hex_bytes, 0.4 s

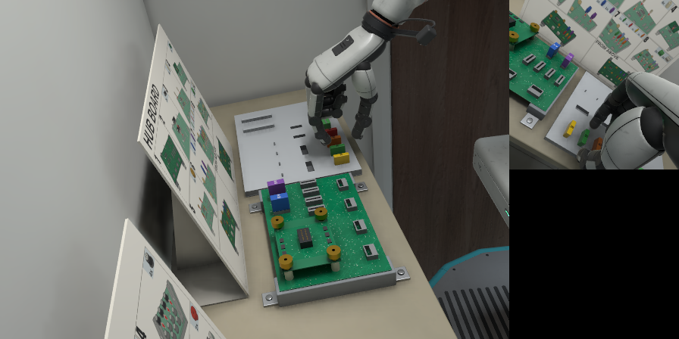R 80 514 825, -3 100 -1, -99 -3 -10, 21, tips 21 37 176, 22 97 178, 9 62 105, -14 57 93, -31 55 85. Camera 561, -10 57 82, 99 17 0

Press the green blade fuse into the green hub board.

80A832853800800800D9B800800800800800800800800800800800800800800800
